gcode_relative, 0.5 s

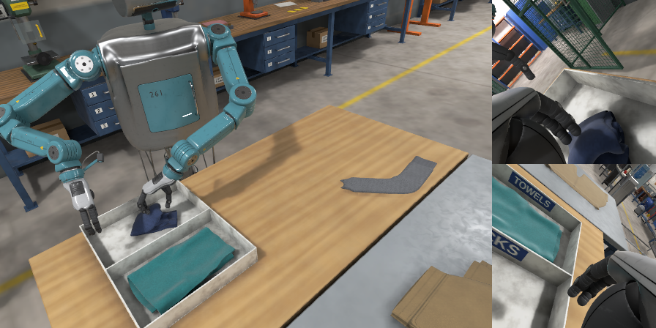R 449 -342 931, 0 0 -100, 100 0 0, 59, tips 15 10 125, 21 84 126, 4 84 125. L 401 -160 870, 0 -12 -99, 4 99 -12, 50, tips 15 -15 124, 21 -79 125, 4 -80 125. Base. Camera 1301 -170 1594, -77 29 -57, 41 91 -8

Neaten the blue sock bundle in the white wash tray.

T1 G91 G1 X0.0 Y0.0 Z0.0 A0.0 B0.0 C0.0 S59.8
T2 G91 G1 X-3.3 Y-2.0 Z-23.2 A-1.6 B0.0 C-0.2 S50.0
